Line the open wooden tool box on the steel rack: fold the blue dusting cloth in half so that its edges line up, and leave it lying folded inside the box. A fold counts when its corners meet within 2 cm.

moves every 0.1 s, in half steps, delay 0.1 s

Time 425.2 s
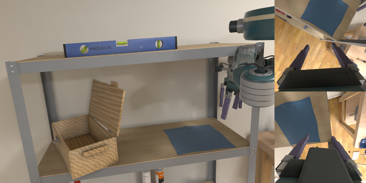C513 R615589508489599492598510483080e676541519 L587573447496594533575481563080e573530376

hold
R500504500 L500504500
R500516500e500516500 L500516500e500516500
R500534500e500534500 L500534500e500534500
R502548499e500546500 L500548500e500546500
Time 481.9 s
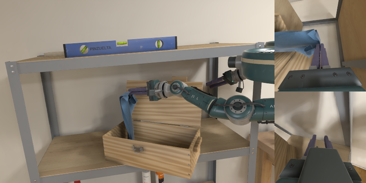C513 R600568549430540560570554546029e695558523 L490552482419511557491401506002e580556412

hold
L500500500
hold
hold
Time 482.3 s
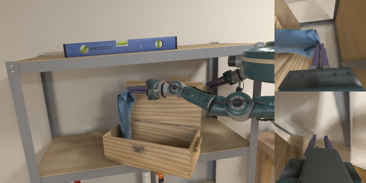C513 R600568549430540560570554546029e695558523 L489551483418508556493400505002e580555413

hold
hold
hold
hold
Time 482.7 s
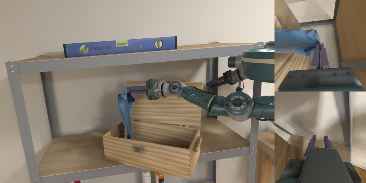C513 R600568549430540560570554546029e695558523 L489551483418508556493400505002e580555413

hold
hold
hold
hold
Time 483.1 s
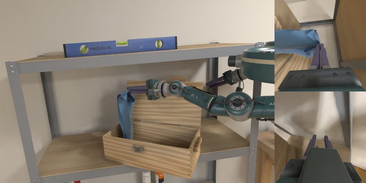C513 R600568549430540560570554546029e695558523 L489551483418508556493400505002e580555413

hold
hold
hold
hold
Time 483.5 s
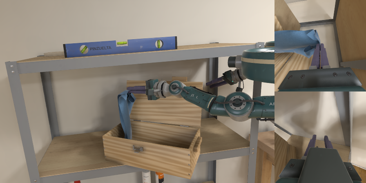C513 R600568549430540560570554546029e695558523 L489551483418508556493400505002e580555413

hold
hold
hold
hold
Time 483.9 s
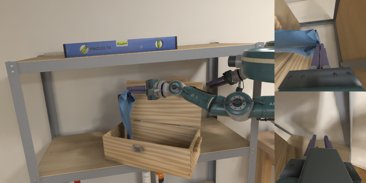C513 R600568549430540560570554546029e695558523 L489551483418508556493400505002e580555413

hold
hold
hold
hold
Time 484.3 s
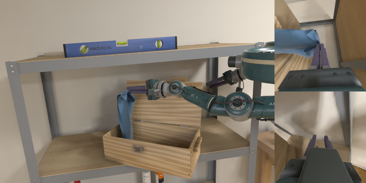C513 R600568549430540560570554546029e695558523 L489551483418508556493400505002e580555413

hold
hold
hold
hold
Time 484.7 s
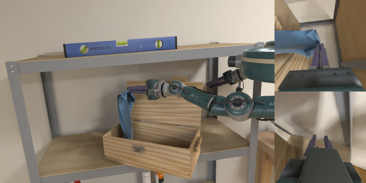C513 R600568549430540560570554546029e695558523 L489551483418508556493400505002e580555413

hold
hold
hold
hold
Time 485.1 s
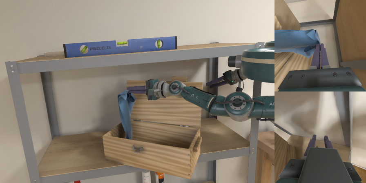C513 R600568549430540560570554546029e695558523 L489551483418508556493400505002e580555413

hold
hold
hold
hold
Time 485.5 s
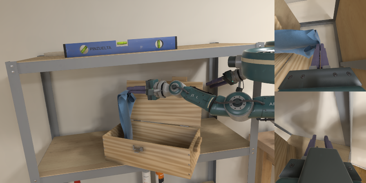C513 R600568549430540560570554546029e695558523 L489551483418508556493400505002e580555413

hold
hold
hold
hold
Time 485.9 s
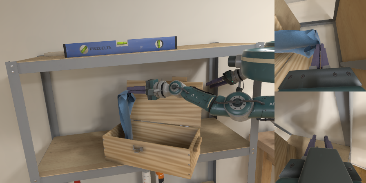C513 R600568549430540560570554546029e695558523 L489551483418508556493400505002e580555413

hold
hold
hold
hold
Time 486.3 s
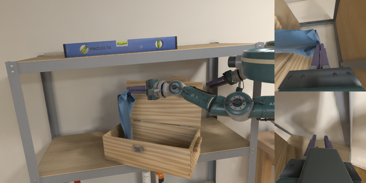C513 R600568549430540560570554546029e695558523 L489551483418508556493400505002e580555413

hold
hold
hold
hold
L498518501499500498500
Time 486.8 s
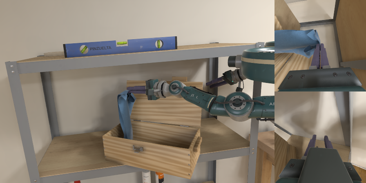C513 R600568549430540560570554546029e695558523 L489551483418508556493400505002e580555413

L498536501497500497500
L500546500496500495500
L499546498496500493500
L503546497493500490500
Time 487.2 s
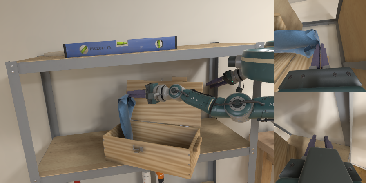C513 R600568549430540560570554546029e695558523 L489557483418511556491401507002e580556413

L507544496492500488500
L514544490490500486500
L521546486489500484500
L531540479488500480500
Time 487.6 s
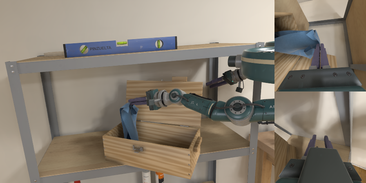C513 R600568549430540560570554546029e695558523 L490567482419521555483402512002e580560412

L539536475486500479500
L542534474486500479500
L544536473486500479500
L546534471485498477500
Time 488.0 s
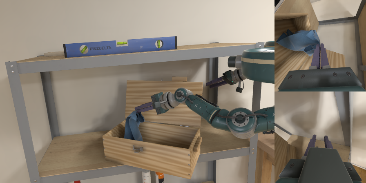C513 R600568549430540559570554546029e695558523 L498575477423537552469407521002e579567405

L546534471485498475500
L542536472485498475500
L542538472482498474500
L542538472482498472500
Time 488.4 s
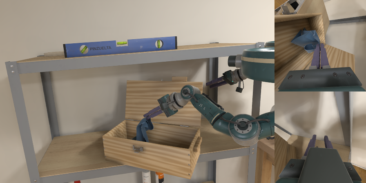C513 R600568549430540560570554546029e695558523 L507582471430554547455416530002e579570400

L542536474482498472500
L541538474481498470500
L541540474481498468500
L541542474480498466500
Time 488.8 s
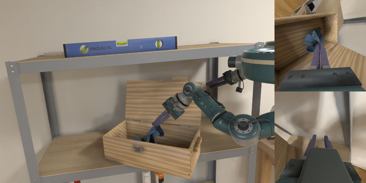C513 R600568549430540560570554546029e695558523 L516590465442572537439431539002e578569399

L541540474481498468500
L541540474479498469500
L537538475481498470500
L523524485488498480500
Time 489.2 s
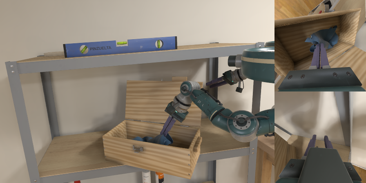C513 R600568549430540560570554546029e695558523 L525598459460588525425453547002e578566402

L509508493
L502500499
hold
hold
